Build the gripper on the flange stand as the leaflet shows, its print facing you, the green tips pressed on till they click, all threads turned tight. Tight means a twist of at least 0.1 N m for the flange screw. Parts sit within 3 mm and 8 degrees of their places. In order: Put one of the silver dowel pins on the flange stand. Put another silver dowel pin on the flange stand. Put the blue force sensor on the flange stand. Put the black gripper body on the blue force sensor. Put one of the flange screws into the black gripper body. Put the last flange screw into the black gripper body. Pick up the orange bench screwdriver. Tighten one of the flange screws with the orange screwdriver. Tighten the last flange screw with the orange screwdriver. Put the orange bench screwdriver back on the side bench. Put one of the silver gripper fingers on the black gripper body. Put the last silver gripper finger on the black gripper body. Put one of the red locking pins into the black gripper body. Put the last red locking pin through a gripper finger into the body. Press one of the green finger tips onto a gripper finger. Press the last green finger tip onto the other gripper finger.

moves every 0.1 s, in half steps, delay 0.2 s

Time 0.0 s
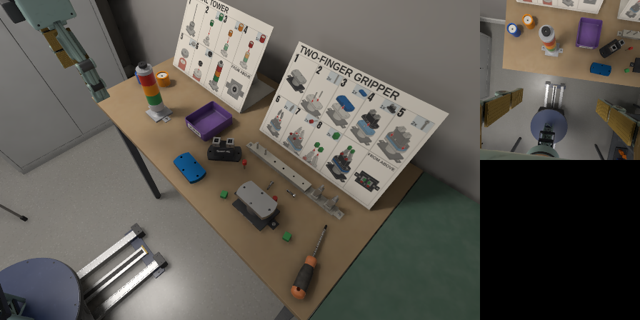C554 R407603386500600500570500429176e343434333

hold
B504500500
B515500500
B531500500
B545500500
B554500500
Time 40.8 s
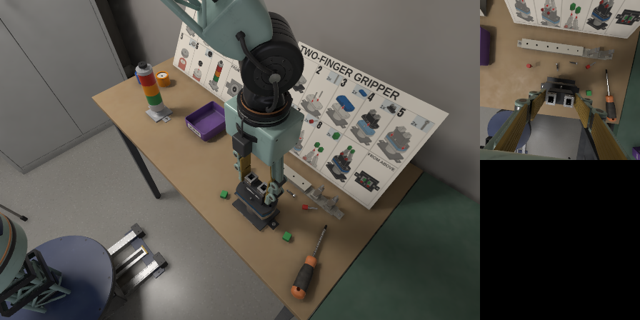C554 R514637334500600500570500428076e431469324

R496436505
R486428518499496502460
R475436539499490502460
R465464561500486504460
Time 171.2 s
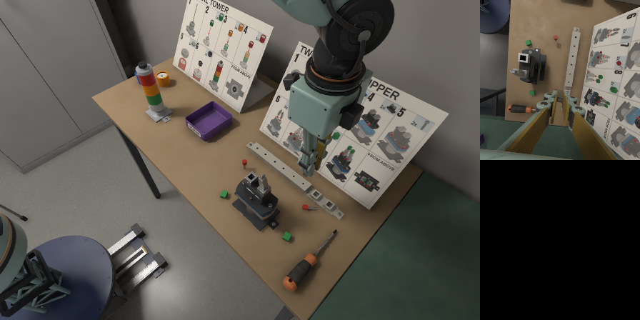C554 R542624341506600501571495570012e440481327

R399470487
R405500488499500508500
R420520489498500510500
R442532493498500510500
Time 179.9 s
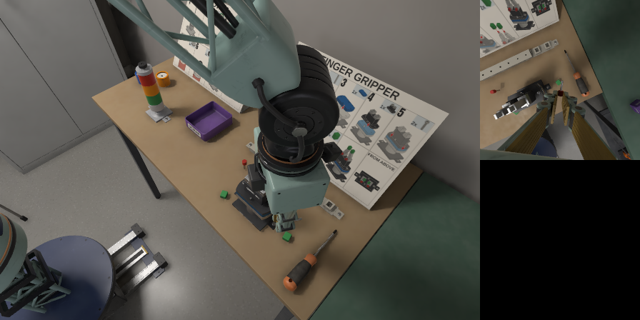C554 R524633309507600501523499403012e433471309

R411498545497452507500
R417510560498454510500
R430516568498458510500
R452516560499468508500
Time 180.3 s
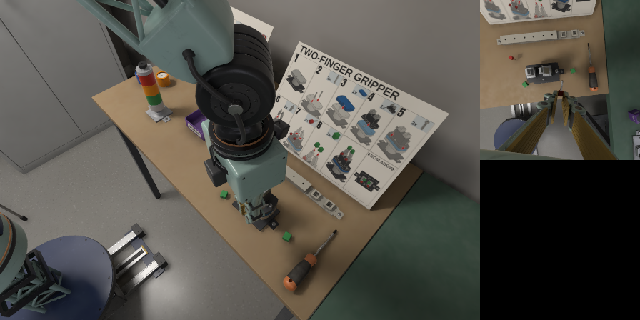C554 R506631315506600500554497416012e423460311

R474512545501480507500
R495506526502490505500
R503504514
R502500505502500501500
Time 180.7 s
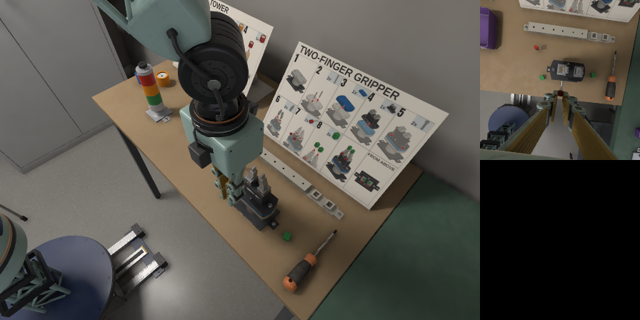C554 R497633325502600500569499428012e420458318

R502500501
hold
hold
hold
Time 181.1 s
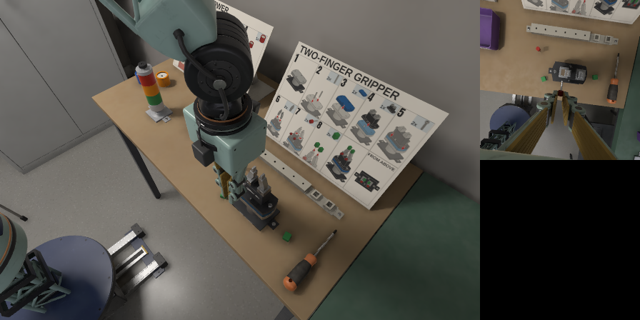C554 R498633326501600500570500428012e421459319

R503500503
R507500505501500498500
R508500508
R508500508
R508500508
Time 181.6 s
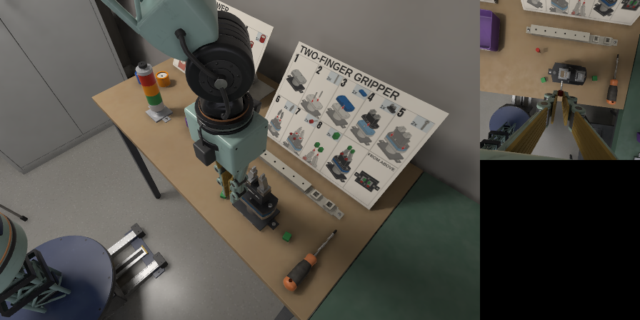C554 R499633327501600501570500428012e421459319

R506500507
R508500508
R508500508
R508500508
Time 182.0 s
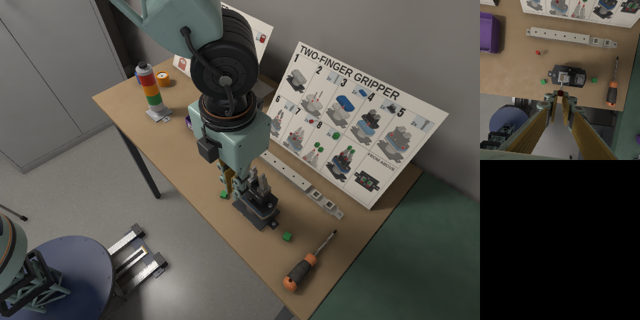C554 R500633329501600501570500428012e422460320

R508500508
R508500508
R508500508
R508500508
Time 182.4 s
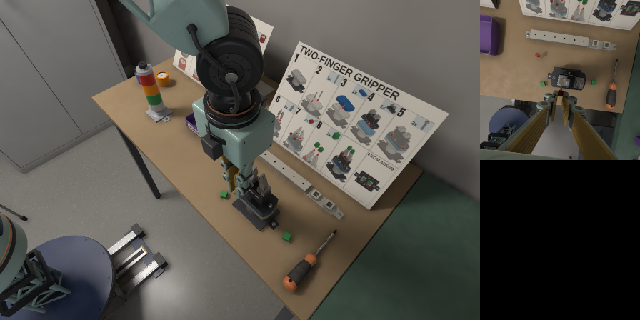C554 R502633330501600501570500428012e423461321

R508500508
R508500508
R507498505
R505500504
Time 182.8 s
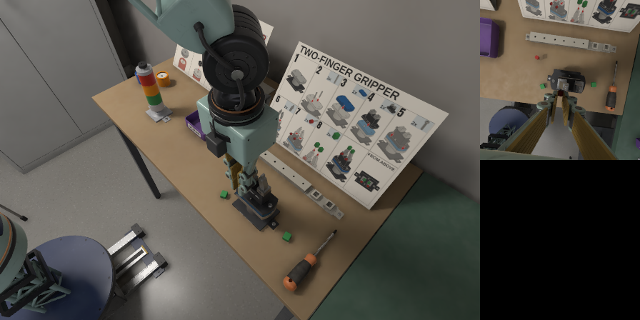C554 R504634332501600501570500428012e423461322

hold
hold
R502500501500500500513
hold
hold
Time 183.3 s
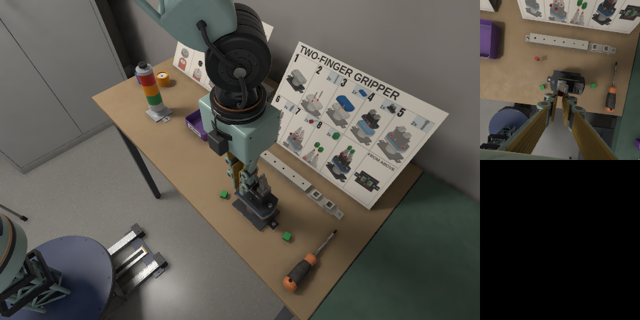C554 R504633332501600501570499428012e424462322

hold
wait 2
R498496499
R500486500
R491474505
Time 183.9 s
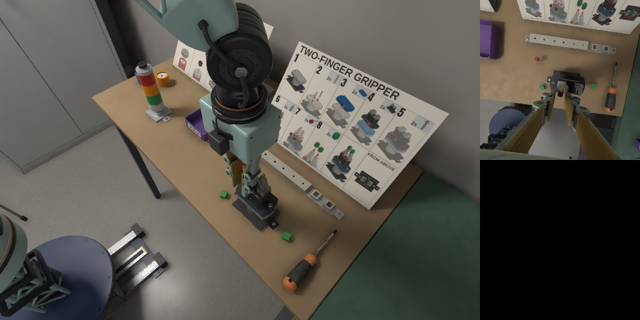C554 R504633333501600501570500428025e424462322

R477462514503500499500
R452460530505498498506
R430466546508498497500
R427486564510498498500
